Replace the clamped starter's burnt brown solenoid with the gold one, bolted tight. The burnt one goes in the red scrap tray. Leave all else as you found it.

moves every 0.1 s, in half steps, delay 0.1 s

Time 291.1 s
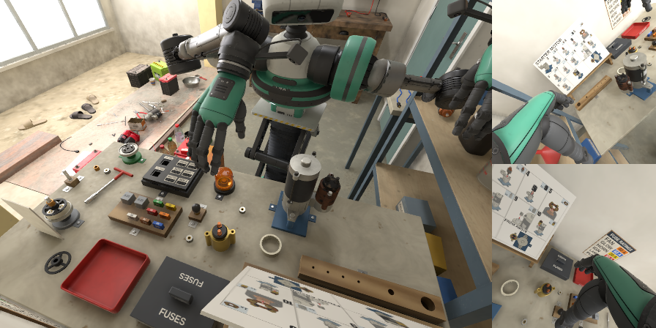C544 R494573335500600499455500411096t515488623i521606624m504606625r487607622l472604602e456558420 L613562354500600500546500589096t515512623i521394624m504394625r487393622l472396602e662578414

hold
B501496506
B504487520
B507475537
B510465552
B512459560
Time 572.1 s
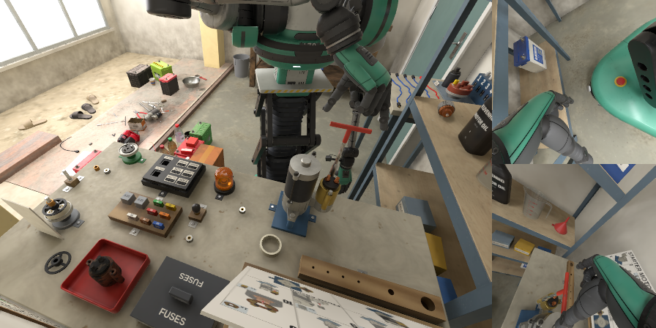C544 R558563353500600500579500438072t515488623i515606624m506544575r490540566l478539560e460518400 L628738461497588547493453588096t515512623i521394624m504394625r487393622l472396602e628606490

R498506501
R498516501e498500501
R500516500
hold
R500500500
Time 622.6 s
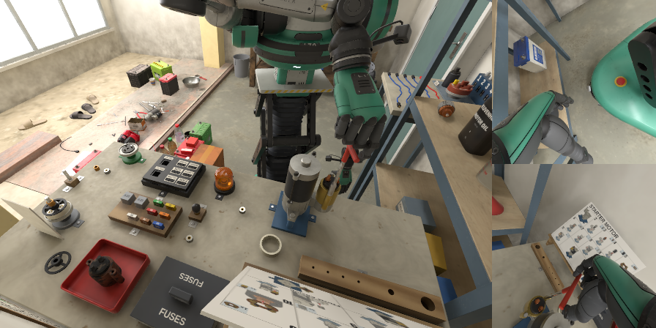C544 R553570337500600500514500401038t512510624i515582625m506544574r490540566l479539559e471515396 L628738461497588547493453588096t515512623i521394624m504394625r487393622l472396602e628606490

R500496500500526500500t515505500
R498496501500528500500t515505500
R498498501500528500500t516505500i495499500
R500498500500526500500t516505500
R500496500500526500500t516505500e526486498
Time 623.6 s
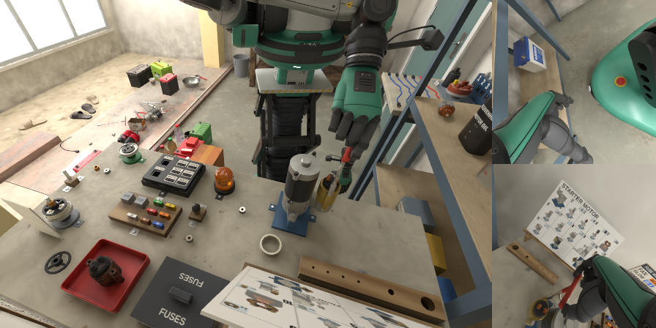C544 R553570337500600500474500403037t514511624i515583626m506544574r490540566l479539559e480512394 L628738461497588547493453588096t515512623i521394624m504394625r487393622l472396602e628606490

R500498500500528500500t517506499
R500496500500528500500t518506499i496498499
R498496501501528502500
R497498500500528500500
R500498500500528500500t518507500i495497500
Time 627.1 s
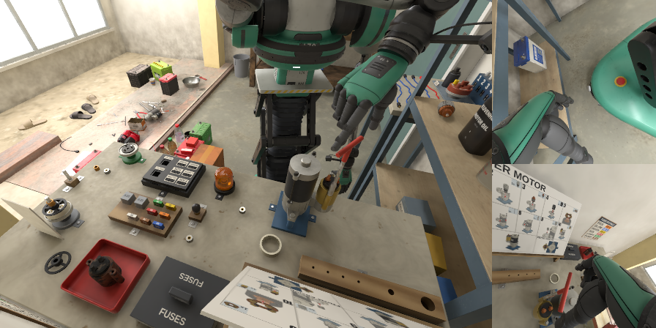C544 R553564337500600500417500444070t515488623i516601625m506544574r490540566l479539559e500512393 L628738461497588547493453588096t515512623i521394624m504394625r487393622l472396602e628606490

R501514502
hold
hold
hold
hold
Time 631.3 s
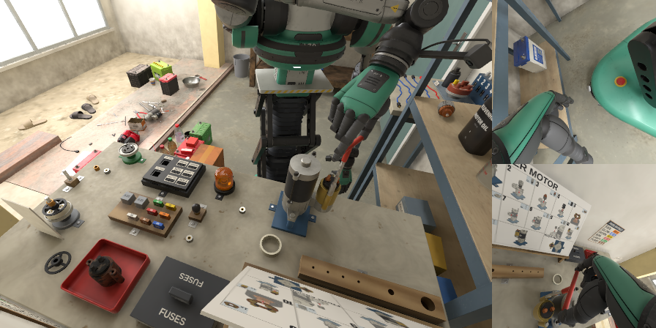C544 R553569337499600500424500435055t515500625i515596626m506544573r490540565l479539558e497513392 L628738461497588547493453588096t515512623i521394624m504394625r487393622l472396602e628606490

Rm500500497r500500497l501501497
Rt501529499i501471501m500500497r500500497l501501497
Rm500500497
Rm500500497r500500497l500500498
Rm500500497l500500498
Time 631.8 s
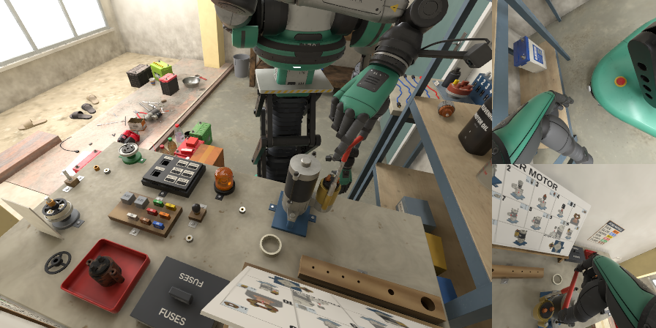C544 R553569337499600500424500435054t515500625i515595627m506544568r491540560l479540554e497513392 L628738461497588547493453588096t515512623i521394624m504394625r487393622l472396602e628606490

Rm500500497r499501497l500500498
hold
Rm500500497l500501499
hold
Rm500501498r500501499l500501499
hold
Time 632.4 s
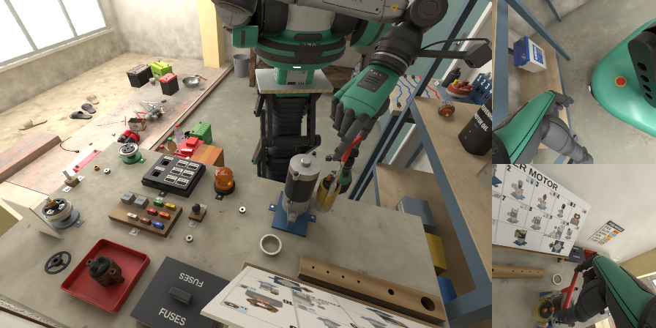C544 R553569337499600500424500435054t515500625i515595627m506544563r490541557l478541551e497513392 L628738461497588547493453588096t515512623i521394624m504394625r487393622l472396602e628606490

hold
R500498500r500501499l500501499
R500494500
R500488500
R500486500
R500486500
hold
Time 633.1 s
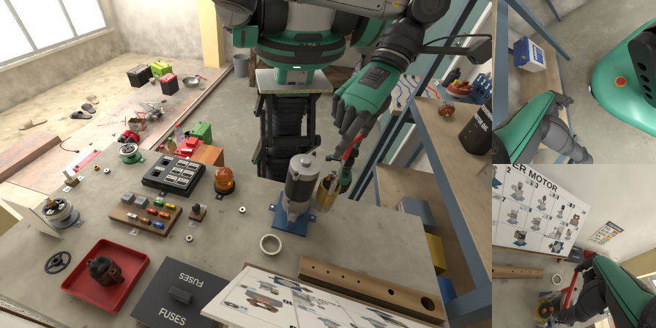C544 R553567337499600500424500435054t515500625i515595627m506545563r490542556l478542551e497512393 L628738461497588547493453588096t515512623i521394624m504394625r487393622l472396602e628606490

hold
hold
R500470500
R500442500
R500430503e505470514
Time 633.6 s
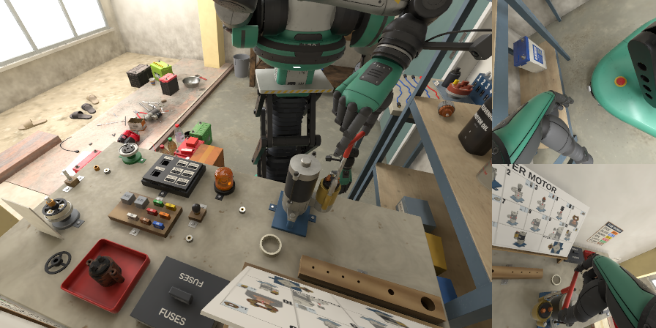C544 R553562337499600500424500435054t515500625i515595627m506545563r490542556l478542551e497510394 L628738461497588547493453588096t515512623i521394624m504394625r487393622l472396602e628606490

R498432501e505468516
R491438502498494501500
R481448502498484501500
R463466501498472504500
R447482500498462507500
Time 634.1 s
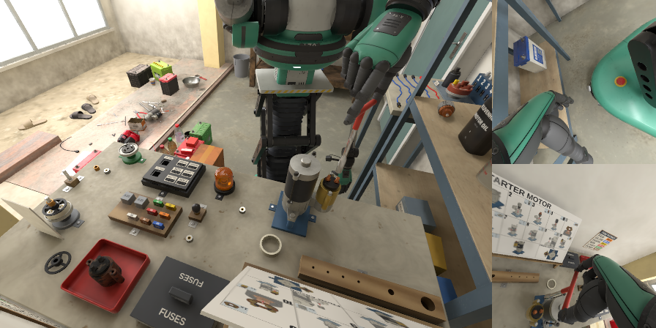C544 R550547337499600500429499429054t515500625i515595627m506545563r490542556l478542551e492504397 L628738461497588547493453588096t515512623i521394624m504394625r487393622l472396602e628606490

R437492503498454507500
R435496504498450507500
R434498502498448507500e401504528
R434498502498450507500
R434498505498450507500
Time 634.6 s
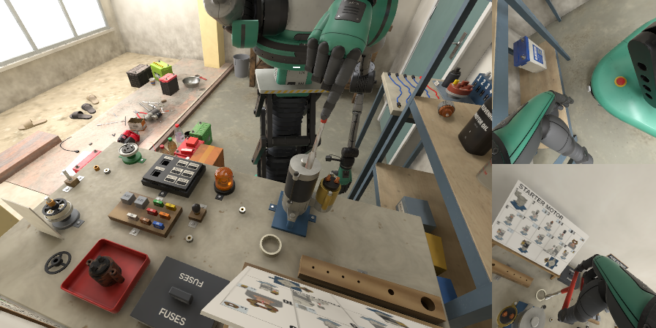C544 R533545337493600496467494406054t515500625i515595627m506545563r490542556l478542551e466504403 L628738461497588547493453588096t515512623i521394624m504394625r487393622l472396602e628606490

R432500504499450508500
R431498502499450508500
R432498504498450507500
R432498504498450507500
R432498504498450507500e439534552
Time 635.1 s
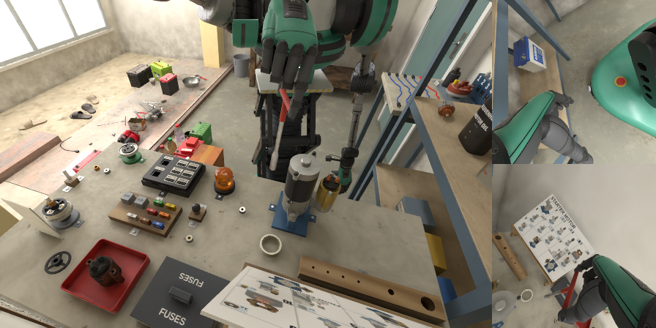C544 R515545338490599490514492401054t515500625i515595627m506545563r490542556l478542551e444514415 L628738461497588547493453588096t515512623i521394624m504394625r487393622l472396602e628606490

R434498502498450507500
R432498504497450510500
R431498502497448510500
R431500502498448507500
R432500504498450507500
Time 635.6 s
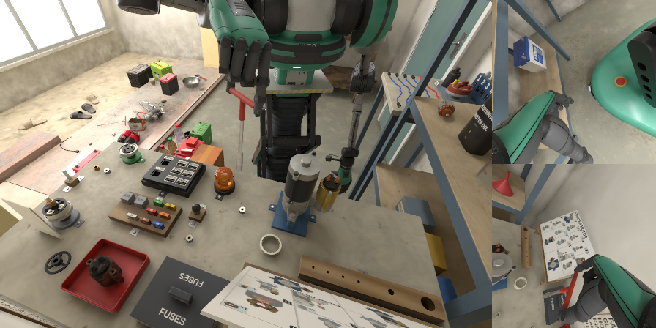C544 R497545339490598483558492419054t515500625i515595627m506545563r490542556l478542551e432523427 L628738461497588547493453588096t515512623i521394624m504394625r487393622l472396602e628606490

R432500504497450510500
R432500504497450510500
R432500504499448508500
R433500501499448508500
R433502501499450508500e504494495
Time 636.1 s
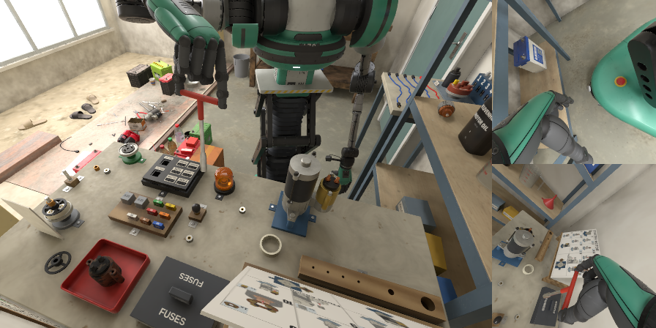C544 R479545340493597478589496455054t515500625i515595627m506545563r490542556l478542551e429528430 L628738461497588547493453588096t515512623i521394624m504394625r487393622l472396602e628606490

R438520502499458508500
R447542503498466507500
R454576502499478506500
R461602502
R467618500
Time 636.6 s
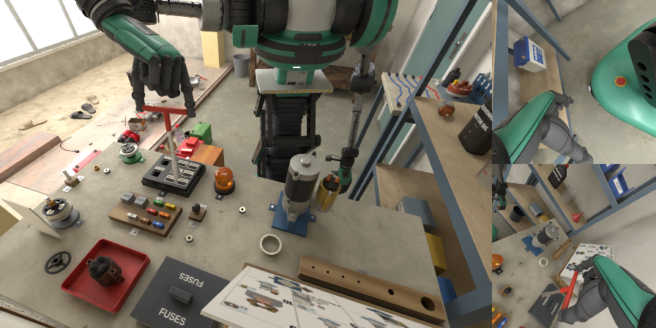C544 R465557340496597475599500484054t515500625i515595627m506545563r490542556l478542551e428532432 L628738461497588547493453588096t515512623i521394624m504394625r487393622l472396602e628606490

R471614502
R482572503
R494524502
Ri502470501r500501500
hold
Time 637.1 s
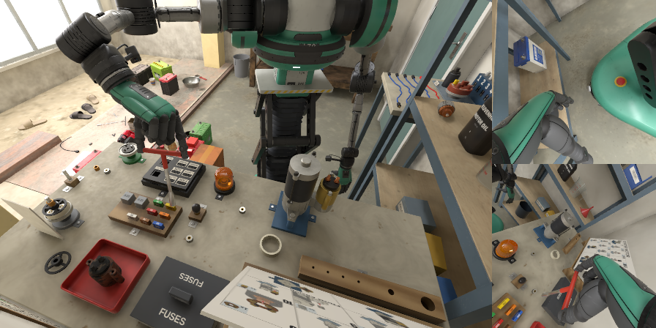C544 R460577340496597475599500484054t515500625i515595627m506545563r490542556l478542551e426536435 L628738461497588547493453588096t515512623i521394624m504394625r487393622l472396602e628606490

R502498499500498500500
hold
R500498500 B500497496
B500488485
B500476471
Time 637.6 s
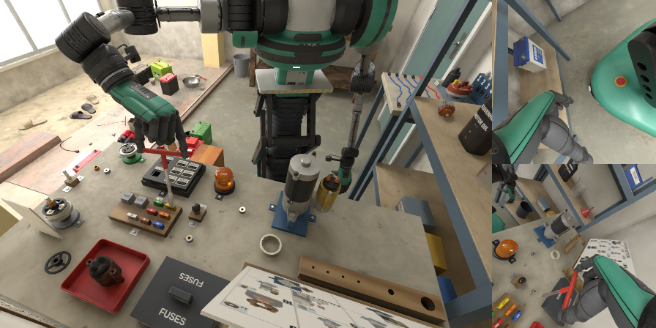C544 R459576341496597475599500484054t515500625i516594627m506545563r490543556l478542550e424536436 L628738460497588547494453588096t515512623i521394624m504394625r487393622l472396602e627606489

B500465457
B500458448
B499455444
B499457446
B499463453
